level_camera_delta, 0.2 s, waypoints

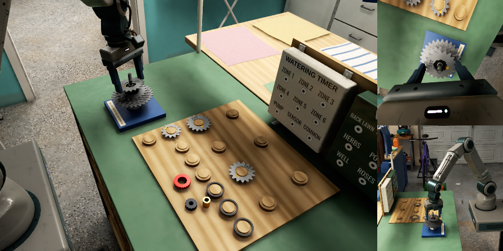R -166 488 727, 11 99 -6, -62 2 -79, 76. Base. Camera 1461, 1 67 74, 100 -1 0

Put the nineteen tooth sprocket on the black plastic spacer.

R501503500500500500490 B500500500
